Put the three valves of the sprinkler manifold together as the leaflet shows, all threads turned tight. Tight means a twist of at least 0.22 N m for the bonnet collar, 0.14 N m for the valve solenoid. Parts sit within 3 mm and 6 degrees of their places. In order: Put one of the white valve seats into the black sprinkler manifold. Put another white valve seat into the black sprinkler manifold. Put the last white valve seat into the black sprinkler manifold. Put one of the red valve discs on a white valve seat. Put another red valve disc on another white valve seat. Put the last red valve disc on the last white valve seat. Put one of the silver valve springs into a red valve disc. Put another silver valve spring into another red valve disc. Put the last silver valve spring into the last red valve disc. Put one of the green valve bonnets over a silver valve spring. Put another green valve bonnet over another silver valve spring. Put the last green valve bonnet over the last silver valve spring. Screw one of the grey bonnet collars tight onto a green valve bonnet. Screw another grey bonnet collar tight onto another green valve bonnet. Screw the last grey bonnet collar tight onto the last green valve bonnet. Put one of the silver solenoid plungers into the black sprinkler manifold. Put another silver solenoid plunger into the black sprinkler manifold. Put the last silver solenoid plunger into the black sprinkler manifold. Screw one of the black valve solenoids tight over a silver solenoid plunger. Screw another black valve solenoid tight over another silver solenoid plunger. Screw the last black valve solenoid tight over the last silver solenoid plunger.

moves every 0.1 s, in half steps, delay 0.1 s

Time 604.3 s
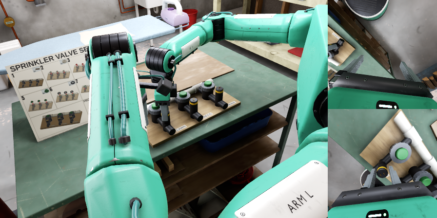C537 R492636420500600500496500600039e547586495 L475599354500600500460500408110e495562265

R502498500500396500500
R502498502500396500500
R502498500500396500500
R502498500500396500500
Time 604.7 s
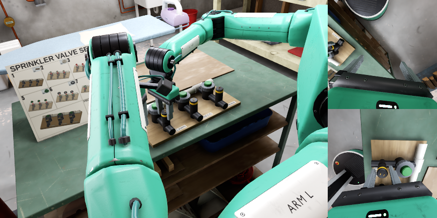C537 R492636420500600500426500567039e546584495 L475599354500600500460500408110e495562265

R504498500500396500500
R504498502500396500500
R502498502500394502500
R502498500500396502500
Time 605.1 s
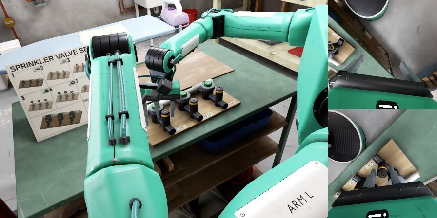C537 R492636420500600500400500494039e546583495 L475599354500600500460500408110e495562265

R502498500502396500500
R502498500502396500500
R502498502500396500500
R502498502500400500500
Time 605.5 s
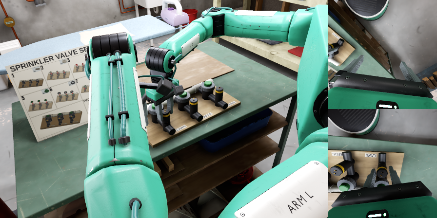C537 R492636420500600500435500424039e546581495 L475599354500600500460500408110e495562265

R502498502502418500500
R504500500502440500500
R504500500500468500500
R502498500
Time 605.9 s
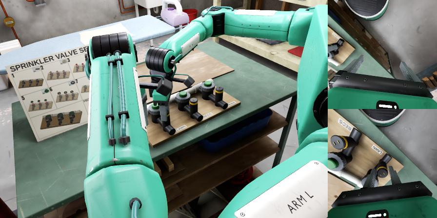C537 R492637420500600500484500401039e546580496 L475599354500600500460500408110e495562265

hold
R502498500500502500482
hold
R504498500500500500500
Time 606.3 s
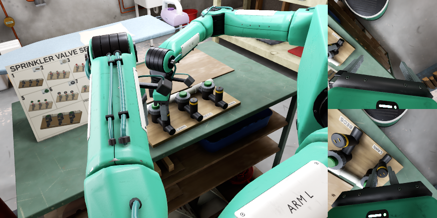C537 R492636420500600500485500401029e546581496 L475599354500600500460500408110e495562265

hold
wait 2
R502498500500522500490
R502498500500548500500
R502498500500574500500
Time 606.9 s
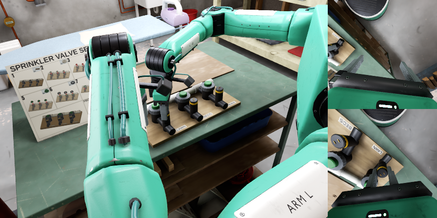C537 R492636420500600500474500403029e546581495 L475599354500600500460500408110e495562265

R502498500498594500500
R502498500498602500500
R502498500498604500500
R502498500498604502500
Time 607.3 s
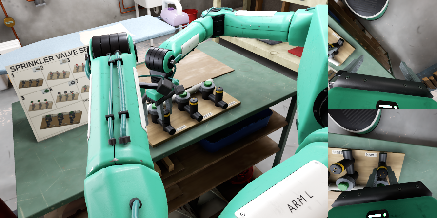C537 R492637420500600501423501436029e546582495 L475599354500600500460500408110e495562265

R502498500498604502500
R502498500498604502500e502502502
R502498500498604502500
R502498500498604502500
